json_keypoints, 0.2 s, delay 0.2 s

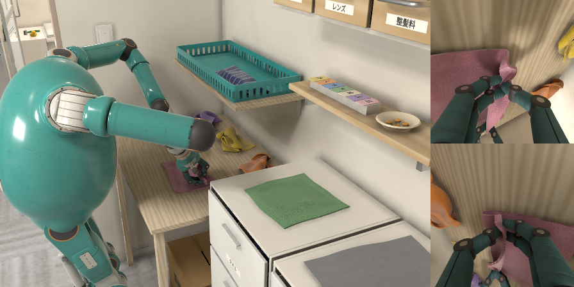R 426 -63 33, 47 16 -87, -88 1 -48, 0, tips 0 -6 143, 12 8 145, -12 7 144. L 459 108 36, 42 -34 -84, 90 0 44, 0, tips 0 7 143, 12 -9 146, -12 -1 143. Base. Camera -68 -1414 868, 34 83 -43, 92 -39 -3
{"right": {"points": [369.6, -82.0, 137.3, 435.1, -63.2, 38.1, 417.5, -62.9, 28.5], "thumb": [0.0, -6.3, 142.8], "index": [11.5, 8.2, 144.9], "middle": [-11.5, 6.7, 144.1]}, "left": {"points": [408.5, 148.6, 137.5, 467.7, 107.9, 40.9, 449.8, 107.9, 32.0], "thumb": [0.0, 6.8, 143.4], "index": [11.5, -8.7, 146.1], "middle": [-11.5, -1.0, 143.0]}, "base": [0.0, 0.0, 0.000]}

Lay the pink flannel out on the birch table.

{"right": {"points": [365.8, -82.3, 133.1, 433.1, -63.3, 35.1, 415.7, -63.1, 25.2], "thumb": [0.0, 2.9, 138.0], "index": [11.5, -0.4, 141.1], "middle": [-11.5, 0.5, 141.6]}, "left": {"points": [405.3, 149.0, 134.3, 466.7, 108.3, 39.0, 449.0, 108.2, 29.7], "thumb": [0.0, -3.8, 138.2], "index": [11.5, 2.7, 141.6], "middle": [-11.5, 2.1, 141.7]}, "base": [-0.2, -0.1, 0.000]}
